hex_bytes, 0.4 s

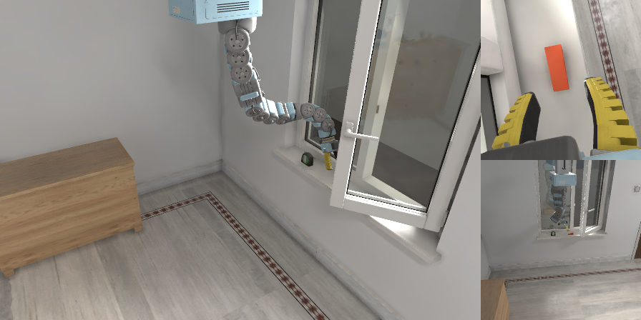R 500 1008 1672, 26 88 -39, -84 0 -55, 58. Base. Camera 1104, 0 50 86, 100 -1 0

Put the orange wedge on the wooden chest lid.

8088078518008008005F0800800800
